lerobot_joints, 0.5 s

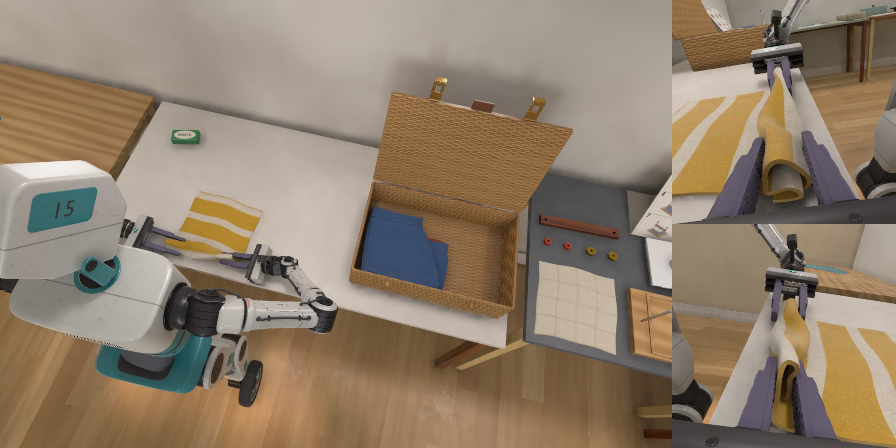R joints 30 60 -79 94 -20 44 -128, 324 -102 21, 3 96 -27, 100 -3 0, 17. L joints 30 55 -75 92 -29 46 -120, 331 75 21, -3 -96 -28, -100 3 0, 43. Torso joints 386. Base. Camera -125 -568 1412, 43 7 -90, 21 -98 3
{"right_j1.pos": 30.3, "right_j2.pos": 59.9, "right_j3.pos": -79.4, "right_j4.pos": 94.2, "right_j5.pos": -20.0, "right_j6.pos": 44.3, "right_j7.pos": -127.8, "right_grip.pos": 13, "left_j1.pos": 29.6, "left_j2.pos": 54.9, "left_j3.pos": -74.8, "left_j4.pos": 92.4, "left_j5.pos": -29.2, "left_j6.pos": 45.7, "left_j7.pos": -120.0, "left_grip.pos": 33, "t1.pos": 386.2, "forward.pos": 0.0, "left.pos": 0.0, "turn_left.pos": 0.0}

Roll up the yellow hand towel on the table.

{"right_j1.pos": 30.3, "right_j2.pos": 59.9, "right_j3.pos": -79.4, "right_j4.pos": 94.2, "right_j5.pos": -20.0, "right_j6.pos": 44.3, "right_j7.pos": -127.8, "right_grip.pos": 12, "left_j1.pos": 29.6, "left_j2.pos": 54.9, "left_j3.pos": -74.8, "left_j4.pos": 92.4, "left_j5.pos": -29.2, "left_j6.pos": 45.7, "left_j7.pos": -120.0, "left_grip.pos": 29, "t1.pos": 386.2, "forward.pos": 0.0, "left.pos": 0.0, "turn_left.pos": 0.0}
